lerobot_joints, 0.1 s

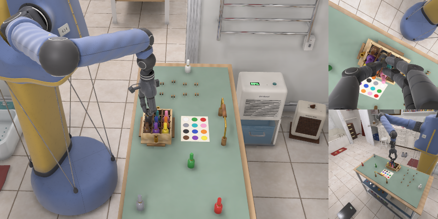R joints 116 41 -119 127 -69 8 42, 617 -194 136, 2 1 -100, -65 76 0, 4, tips 0 -14 176, 15 15 178, -15 9 175. Torso joints 691. Base. Camera 1113 -1448 1309, -24 71 -66, 95 32 0
{"j1.pos": 116.3, "j2.pos": 40.9, "j3.pos": -119.1, "j4.pos": 126.6, "j5.pos": -69.0, "j6.pos": 8.0, "j7.pos": 42.1, "grip.pos": 2, "thumb_x.pos": 0.0, "thumb_y.pos": -14.3, "thumb_z.pos": 175.6, "index_x.pos": 15.2, "index_y.pos": 14.7, "index_z.pos": 177.8, "middle_x.pos": -15.2, "middle_y.pos": 8.7, "middle_z.pos": 175.4, "t1.pos": 691.0, "forward.pos": 0.0, "left.pos": 0.0, "turn_left.pos": 0.0}

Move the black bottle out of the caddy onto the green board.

{"j1.pos": 118.6, "j2.pos": 39.9, "j3.pos": -117.0, "j4.pos": 123.8, "j5.pos": -71.2, "j6.pos": 13.2, "j7.pos": 40.8, "grip.pos": 0, "thumb_x.pos": 0.0, "thumb_y.pos": -8.7, "thumb_z.pos": 173.3, "index_x.pos": 15.2, "index_y.pos": 6.5, "index_z.pos": 174.8, "middle_x.pos": -15.2, "middle_y.pos": 8.4, "middle_z.pos": 175.3, "t1.pos": 690.8, "forward.pos": 0.0, "left.pos": 0.0, "turn_left.pos": 0.0}
